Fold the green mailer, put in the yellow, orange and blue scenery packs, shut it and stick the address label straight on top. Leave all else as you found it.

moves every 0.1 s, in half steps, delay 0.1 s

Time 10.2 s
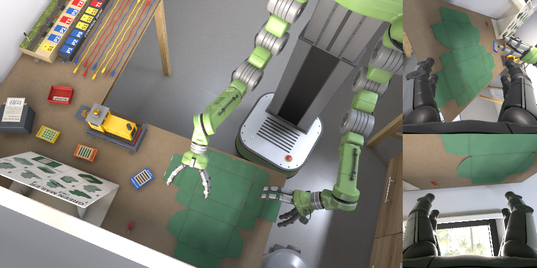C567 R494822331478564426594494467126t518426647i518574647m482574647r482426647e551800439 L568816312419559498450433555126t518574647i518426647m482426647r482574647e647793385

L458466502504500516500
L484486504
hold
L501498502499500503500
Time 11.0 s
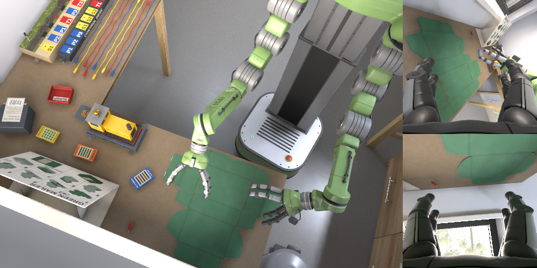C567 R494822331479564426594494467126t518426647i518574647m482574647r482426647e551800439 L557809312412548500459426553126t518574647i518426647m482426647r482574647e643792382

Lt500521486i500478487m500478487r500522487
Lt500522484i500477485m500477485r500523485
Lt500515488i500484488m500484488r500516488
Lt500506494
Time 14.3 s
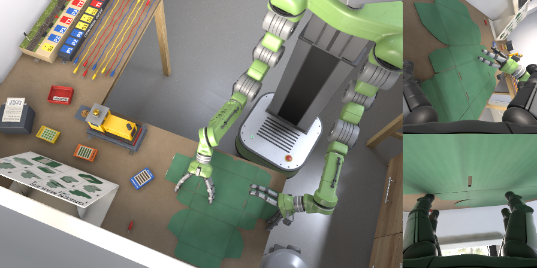C567 R501856333479564426594494468126t518426646i518574647m482574647r482426647e555830442 L561842316412548498458426553126t518601627i518400630m482400631r482601630e646821387

R557498505 L558504507m500495496
R568500507 L570508507m500494495
R579500508 L579510508m500494495
R586500509 L586506507m500499499
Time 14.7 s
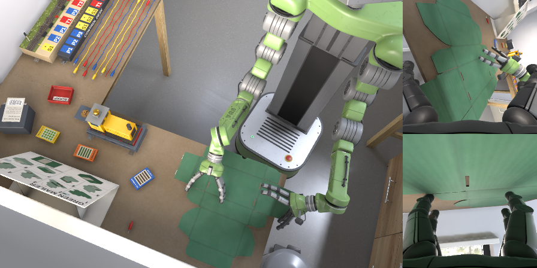C567 R511856333479564426594494468126t518425646i518574647m482574647r482426647e561832446 L571843317412548498458426553126t518601627i518400630m482397628r482601630e651823390

R589498511500500500500t501502501 L589502511m500502501
R587500511 L587500511
R582500511 L582498511
R573500508 L571498508
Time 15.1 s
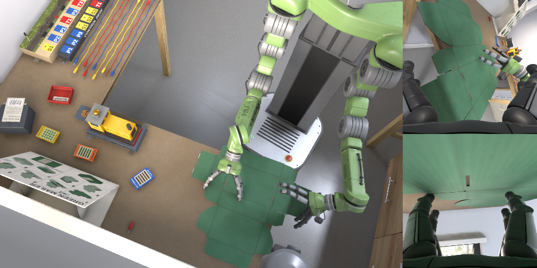C567 R531856335478564426594494467126t519426647i518574647m482574647r482426647e569835451 L591844319412548498459426553126t518601627i518400630m482399629r482601630e658824395

R561500506 L560500508
R551500505t500501500 L551498505
R543496506 L538500499
R531474508 L513504466
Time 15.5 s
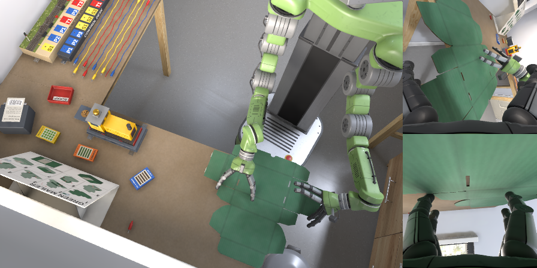C567 R543856336478564426594494467126t519426647i518574647m482574647r482426647e574837455 L603844319412548498459426552126t518601627i518400630m482399630r482601630e662824397

R527452511500500500500 L492514431500498500500
R553462523501502502500 L501538421500494500500
R584488538501502504500t500499500 L526562435500488500500
R602502548502502506500 L546576451499486498500
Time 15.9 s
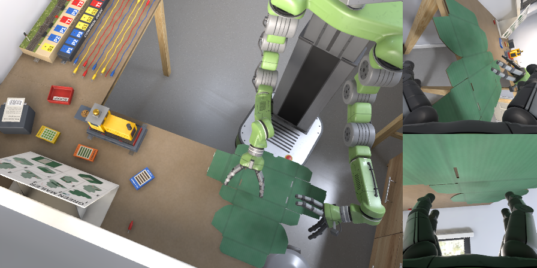C567 R550850339478564427594495467126t519427647i518574647m482574647r482426647e576836457 L604848308412547498458425552126t518601627i518400630m482399630r482601630e662822387

R603502550502502506500 L552578460499484498500
R586514544502502506500 L554582461499484498500
R562528531501502504500 L552584462497484499500
R534542518 L545588465497486499500
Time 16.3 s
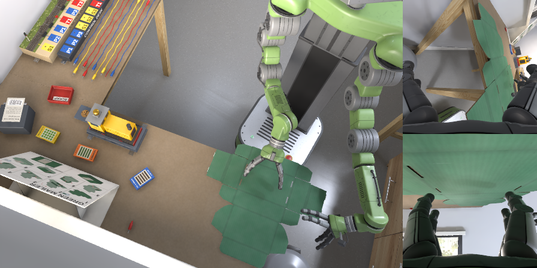C567 R571852349473564428594500465126t519426647i518574647m482574647r482426647e581837465 L615866297413548489453425547126t518601627i518400630m482399630r482601630e665824381

R511542507 L535594473499488498500
R501528502 L522600484
R499514503t500501500 L509598495
L500566500
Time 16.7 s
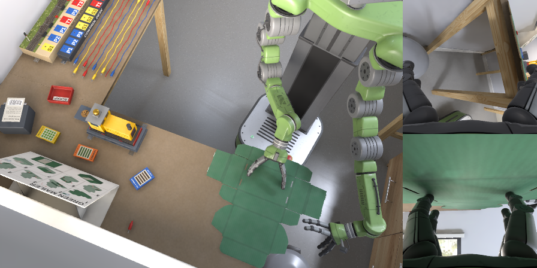C567 R574857350473564428593500464126t518425646i518574647m482574647r482426647e581839468 L621883292413547484451425544126t518601627i518400630m482399630r482601630e668826374

hold
Rt502502501
Rt502503501 L501498502
hold
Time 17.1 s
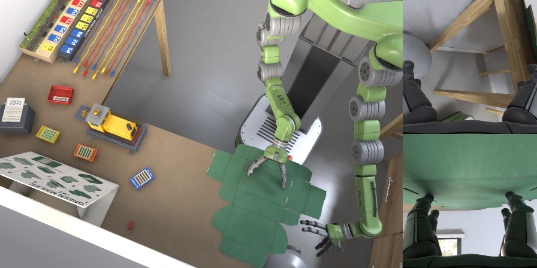C567 R574857350473564428593499464126t517425646i518574647m482574647r482426647e581839468 L622891292414548483450425544126t518601627i518400630m482399630r482601630e669826371

Rt502503501
L482498504500502500500
Rt502504502 L452498513500508500500
Rt503504502 L428496519500514500500
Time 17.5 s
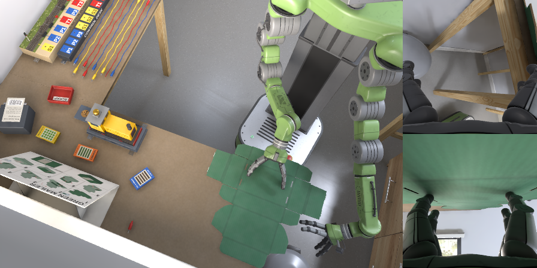C567 R574857350473564428593500464126t518425646i518574646m482574647r482426647e581839468 L619891293414548484450425544126t518601627i518400630m482399630r482601630e668826371

L421496522500516500500
L421496522500514500500
Rt503504502 L423496521500514500500
L428492518498514501500
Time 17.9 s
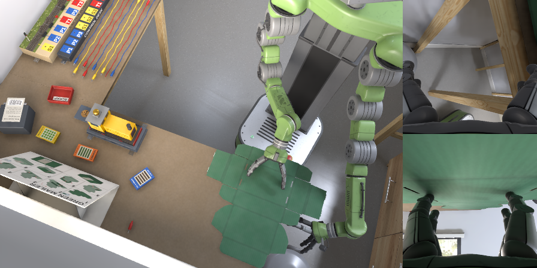C567 R574857350473564428593500464126t518425646i518574646m482574647r482426647e581839468 L605891297413548492455425549126t518601627i518400630m482399630r482601630e662825370

L439486513496512501500
Rt502505501i500499501 L457478505494510502500
L476468492489508504500
L486458479481508505500t500501499
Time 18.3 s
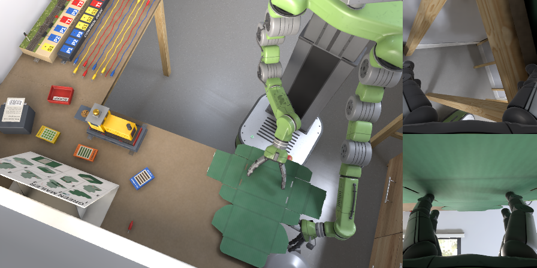C567 R574857350473564428593500464126t518425647i518575647m482574647r482426647e581839468 L592888299412547499460427555126t518600628i518400630m482399630r482601630e656824368

L489452476474508505500
L492446477472508504500
Rt503506502i500499500 L494446483472508499500t501504497
L497444486471508496500t501504496
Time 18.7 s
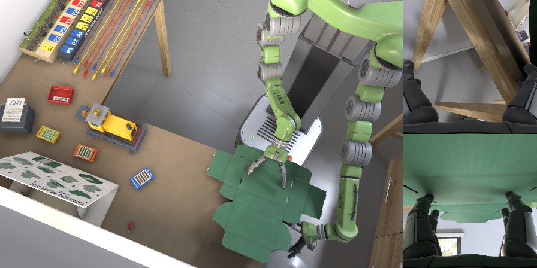C567 R574856350473563428593500464126t518425646i518574647m482574647r482426647e581839468 L591879295410544496466437570126t518598629i518400630m482399630r482601630e656823368

L496444489468508494500t502505496
R499526503t503507502 L495444493468508493500t502505495
L493444498466508493500t502506495
L489446504467508497500t501506494
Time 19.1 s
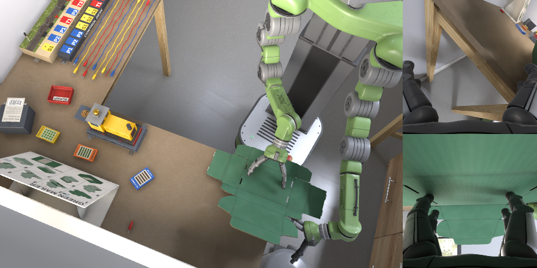C567 R574856350473564428593500464126t518425646i518575646m482574647r482426647e581839468 L590868292412547490468458585126t519599629i518400630m482399630r482601630e656824372

Rt503507503 L483448511468510499500
Ri500497501 L478452516471510498500t500506494e493514522
L477458523479510495500e492510520
L476468534488508491500r500503498e492508524
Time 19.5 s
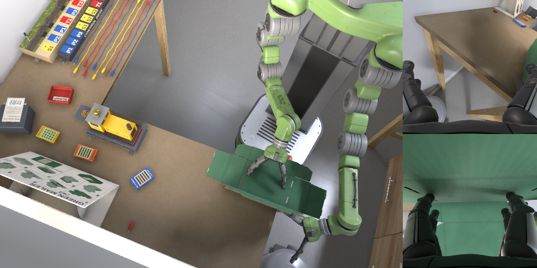C567 R574857350473564428594500465126t518426647i518575646m482574647r482426647e581839468 L586858294412546486473478594126t519600628i518400630m482399630r482599631e655827378

Ri500496501 L478478546496502484500t500507493r500505496e490508531
L491492552505496479500t499504496r500507495
Ri500495502 L505500556508492476500t499502498r500508493
L517508553508492476500t499501499r500510491
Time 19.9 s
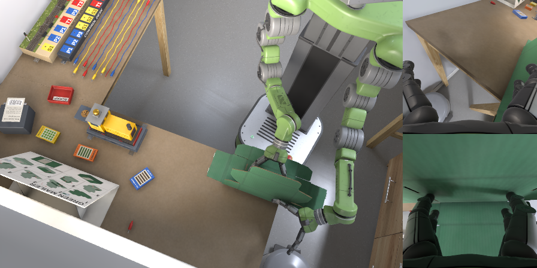C567 R574857350473564428594501465126t518426647i518575646m482574647r482426647e581839468 L584854302418555485471484594126t519600628i518400630m482399630r482596634e653828385

L523516551507492478500t500501499r500511490
L521518539507494485500r500513489
L512512521r500511490
Ri500494503 L495504493501506502500r500511489
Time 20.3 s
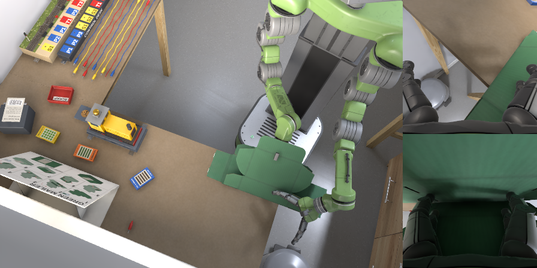C567 R574857350473564428594501465126t518426647i518575646m482574647r482426647e581839468 L588855310426565482463484592126t518601627i518400630m482399630r482599632e654830393

L476494458493512517500r500511489
L476494432489514529500r500509491
Ri500493503 L491506422489512534500
L510526435498504530500r500505494
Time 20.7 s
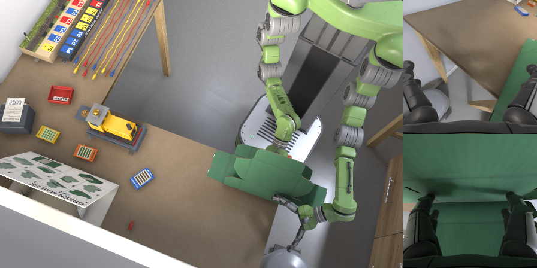C567 R574857350473564428594501465126t519426647i518575646m482574647r482426647e581839468 L584854301417554486473483595126t518601627i518400630m482399630r482606625e653828386

L524542455513494519500r500503496
Rt503506501 L530552472527488509500r500503496
Ri500493502 L530554483533488503500r500501499
Ri500492502 L524544489528490501500r500500499
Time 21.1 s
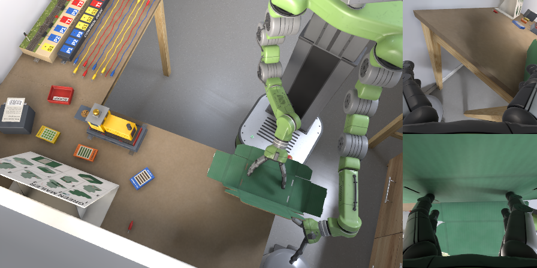C567 R574857350473564428594500465126t519426646i518575647m482574647r482426647e581839468 L588862292411545488472469591126t518601627i518400630m482399630r482603628e655826376

L511522496515494499500r500499500
Lr500501500
Rt502507503i500492503 Lr500503498
hold
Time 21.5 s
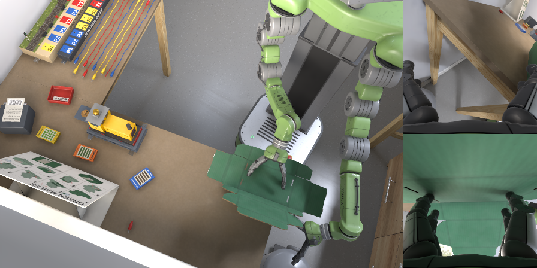C567 R574857350473564428594500465126t519426646i518575646m482574647r482426647e581839468 L590867291412546490469460586126t518601627i518400630m482399630r482602629e656825373

hold
L540496488
Ri500491503 L582492473500498500500
L603488467
L601488472502498499500
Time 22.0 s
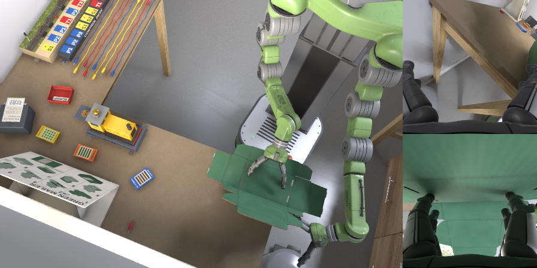C567 R574857350473564428594500465126t519426647i518575646m482574647r482426647e581839468 L598866289412546489468461586126t518601627i518400630m482399630r482603628e659824371

L589480493507498495500
R498512505i500492504 L571470519512500491500
R501494521 L537460555517504489500
R507476538502498499500 L505454583523508487500
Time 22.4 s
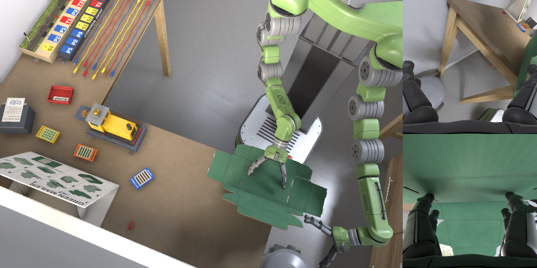C567 R574857350473564428594500465126t519426647i518574647m482574647r482426647e581839469 L617862287413549490466458584126t518601627i518400630m482399630r482602628e667820369

R513466553i500494502 L487452600525510487500
R517466560501498497500t499497499i500503498 L486448603525510487500
R523482564503498497500t498495498i500506497 L488450602527510486500
R525494563506498498500t498495498i500507497 L487452598527510486500
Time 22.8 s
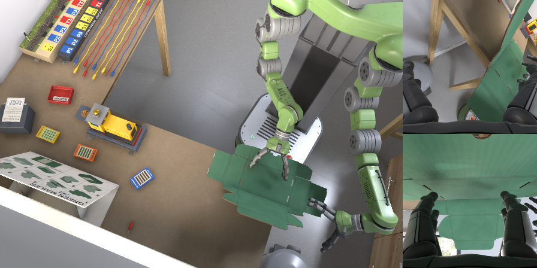C567 R577852359474565428594500466119t520431648i518567650m482574647r482426647e581838476 L617853305418557502466448578126t518601627i518400630m482399630r482603628e665820380

R527504565506500498500t499497499 L485454599527510486500
R526504565506500498500 L485454599529510487500
R526504565506500498500e491496527 L481452600529510487500e486466539
R526504565506500498500e483500536 L473452595528508488500e486476537
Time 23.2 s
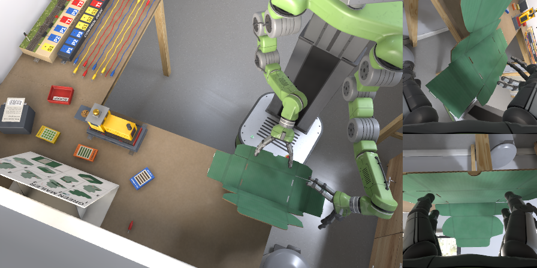C567 R582852371476567430594500467126t519426647i518573647m482574647r482426647e578837485 L615845322424563515464439571126t518601627i518400630m482399630r482603628e663815390

R526508565506500498500e479494537 L449452578524498489500e482494534
R524512561506500498500e476488539 L425456559520490491500e477510525
R520532544e486490520 L405464538516482492500e473520514
R513552525 L398476524512480493500
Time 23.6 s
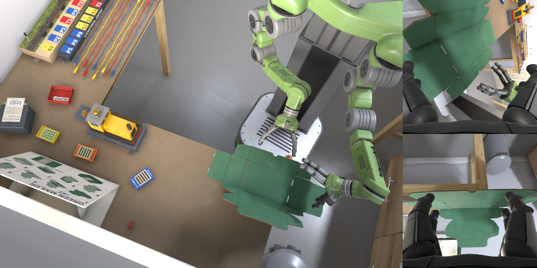C567 R588853385476571433594500467126t519426647i518574647m482574647r482426647e574836493 L606834340429565526457431558126t518601627i518400630m482399630r482603628e660813398

R508566510498500501500 L395498516512480493500
R504564499494500502500 L397518514513484495500
R498552482489500504500 L398534513513486495500
R490534467485498505500 L404538511513488495500
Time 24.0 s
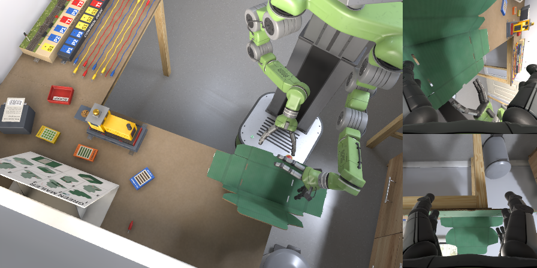C567 R590865388476570433594500466126t519426647i518574647m482574647r482426647e571837497 L585833344430567523446428545126t518601627i518400630m482399630r482603628e653817398

R491516476489498504500 L426540507509488497500
R497504491 L454542502506486498500
L478540499502484499500
R503496501 L492534496500484500500
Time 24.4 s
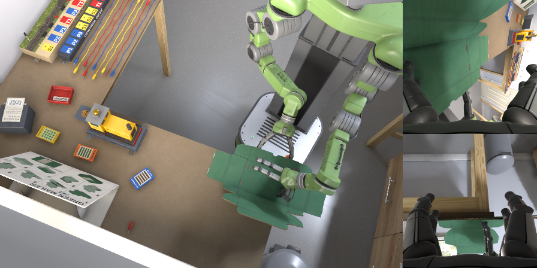C567 R588870383475564428594500467126t519426647i518574647m482574647r482426647e571839497 L570841345430568523441427535126t518601627i518400630m482399630r482603628e648820397

R500480500 L499520496
R498462494 L500518500
R495452485 Lm500496498
R492450477 Lm500496497
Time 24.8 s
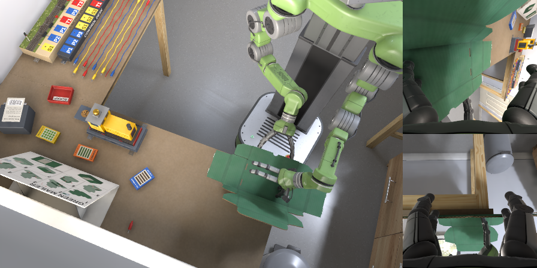C567 R588866383475564428594500467126t519426647i518574647m482574647r482426647e572839497 L569845344430569517437429531126t518601627i518400630m482401631r482603628e648821398

R492452471 Lm500495496
R490456465 Lm500495495
R488462460 Lm500494493
R486470456500502500500 Lm500493492
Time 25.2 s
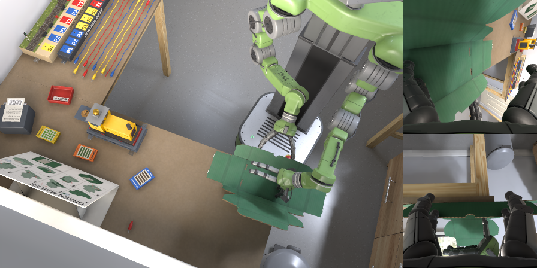C567 R586857378475564428595500467126t519426647i518574647m482574647r482426646e575838492 L568845344430570517437429531126t518601627i518400630m482401632r482603628e648821398

R484478450 Lm500493491
R484488449504502499500 Lm500492490
R481496447515502495500 Lm500492489
R483502447526502491500 Lm500491487
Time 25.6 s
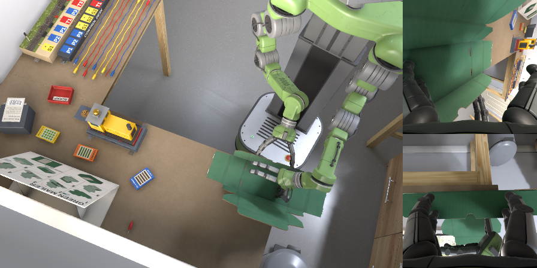C567 R584853371475565428594500467126t519426647i518574647m482575646r482426646e579838483 L568845344430570517437429531126t518601627i518400630m482401632r482603628e648821398

R484512449530502489500 Lm500489484
R486518454528500490500m500498501 Lm500487482
R490514472519500493500 Lm500488482
R497504491506502498500m500497501 Lm500489483
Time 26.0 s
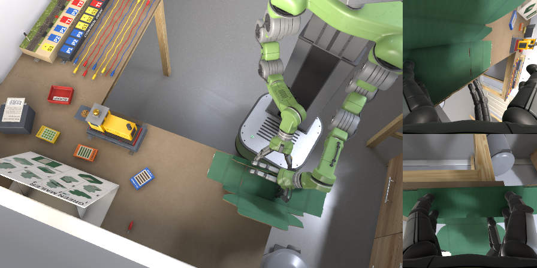C567 R580854361479577440594500467126t519426647i518574647m482575646r482426646e582835467 L568845344430569517437429531126t518601627i518400630m482399631r482603628e648821399

R506494517491502503500 Lm500491485
R514484538477502508500m500496502 Lm500491486
R518482555472502510500m500496502 Lm500492486
R519480559474502509500 Lm500492486
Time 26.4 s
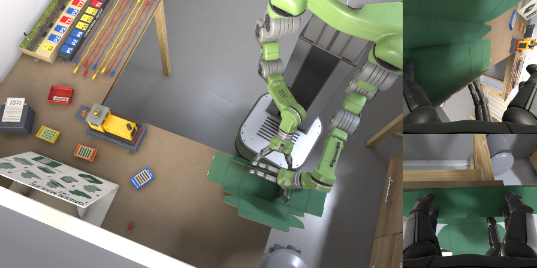C567 R581853362479576438594500467126t519426647i518574647m482575646r482426647e582835471 L568845344430569517437429531126t518601627i518400630m482396627r482603628e648821398

R515464541492500503500m500496501 Lm500492486
R509446518516500496500 Lm500492486
R503434503529500492500m500499500 Lm500492486
R503438501531500491500m500502499 Lm500492486
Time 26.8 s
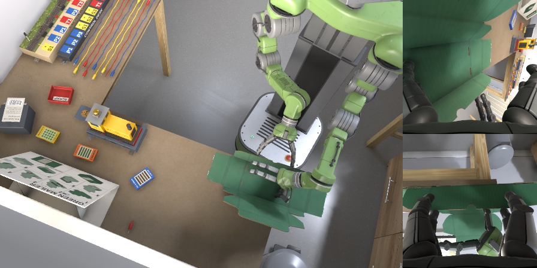C567 R584846371477571434594500467126t519426647i518574647m482571648r482426647e580835479 L568845344430569517437429531126t518601627i518400630m482395627r482603628e648821398

R502460499521500493500m500503499 Lm500492486
R502484499 Lm500492486
Lm500492486
Lm500492486
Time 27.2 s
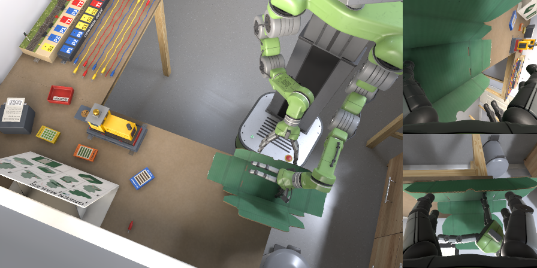C567 R584838371481581445594500467126t519426647i518574647m482573647r482426647e582828469 L568845344430569517437429531126t518601627i518400630m482395627r482603628e648821399

Lm500492486
Lm500492486
Lm500492486
R502502499 Lm500492486
Lm500492486
Lm500492486
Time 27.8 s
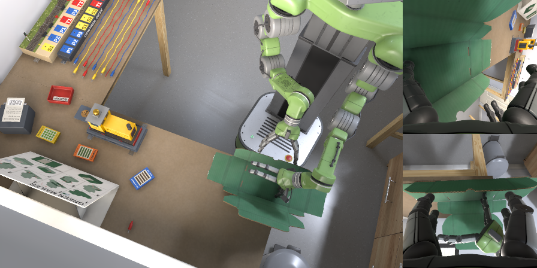C567 R584838371481581445594500467126t519426647i518574647m482573647r482426647e582828469 L568845344430569517437429531126t518601627i518400630m482395627r482603628e648821398

Lm500492486
Lm500492486
R487498500501506491500t500506500i500495500m500495500r500506500 L513500502499500504500t500494505i500507504m500506502r500493504
R458494500503516473500t500511500i500489500m500489500r500511500e491492493 L523474500492498507500t500489510i500512508m500514509r500487508
R434492500507524459500t500511500i500489500m500489500r500511500e483488483 L531448497487498511500t500488510i500513508m500515509r500487508
R425490504506528453500t500509500i500489500m500489500r500511500e479478484 L533432497484500510500t500488509i500511508m500512508r500488508e512494510
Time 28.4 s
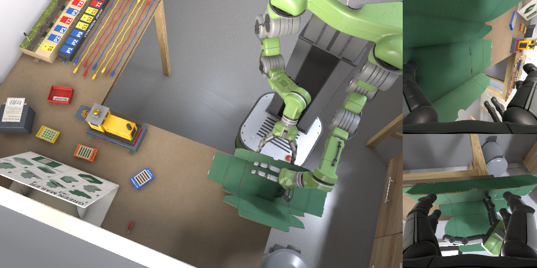C567 R582838371483582446593496464124t519430647i518570647m482570647r482430647e581828468 L569844344430570516437429531126t518597630i518403632m482399629r482598631e649821400

R425492504506528453500t500506500i500489500m500489500r500511500 L542442493479508507500t500487509i500510507m500511508r500489508
R425494504506528453500t500505500i500491500m500491500r500509500 L554464489473520508500t500488508i500513508m500512508r500488508
R424492502507526455500t500505500i500496500m500496500r500504500 L565484485467530508500t500490506i500514506m500514508r500487507
R426492501507526455500t500501500e464480470 L570500481465536508500t500491502i500514503m500514505r500486504
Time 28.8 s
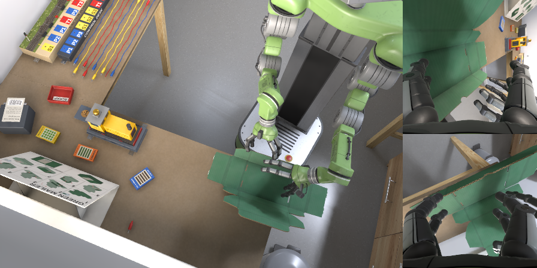C567 R568837371501587451579469447097t519442647i518555647m482555647r482445647e577823465 L577832342426567509442430542126t518581643i518417642m482415640r482584641e653821402

R430496500509528454500t500504501i500487500m500487500r500513500e459484468 L572510481464538507500t500492501i500511501m500513503r500488502
R434500498512528455500t500499500i500499500m500499500r500501500e456486465 L570516481464540507500i500511500m500510501r500489500
R443506495515528459500t500502500i500500499m500500499r500501500 L568514482463540505500t500497500i500512500m500511500r500488500
R454514491520530461500t500502499i500505499m500505499r500495499 L570516481463540505500t500497500i500510500m500511500r500488500
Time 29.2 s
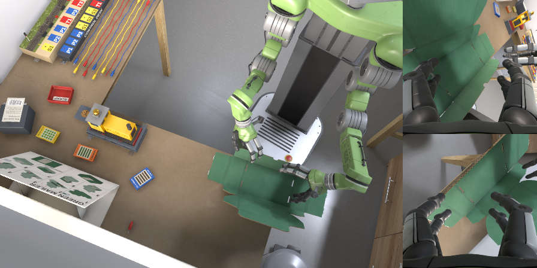C567 R551836371524586455549449429084t519446648i518547647m482546647r482453647e569819459 L593833338424565512464444574116t518568647i518436647m482434647r482565647e657822400

R465518485525530463500 L570514481464540507500t500492500i500505500m500510500r500495500
R469522484528528465500r500498500 L572512482464540507500t500490500i500503500m500504500r500496500
R469526484528528465500i500501500m500501500 L572514482463540505500t500490500m500503500
R470526483528528465500 L570514481463540505500t500499500i500508500m500506500r500492500
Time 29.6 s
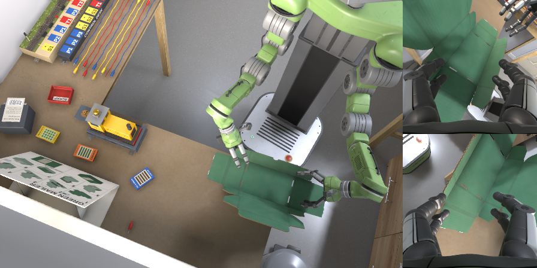C567 R543839368539584463519453414087t519448647i518551646m482551646r482449646e560812451 L607836334425565516490465593099t518560647i518445647m482445647r482555647e661821396

R469526484528528465500 L567516478463540505500t500490501i500522500m500522500r500478500
R469526484528528465500 L565522474464538507500t500498499i500499500m500499500r500501500
R469526486528528465500e473488478 L545534465470532505500t500499499e513484466
R471526485530530464500e450484461 L512552451482520502500m500489499e503496454
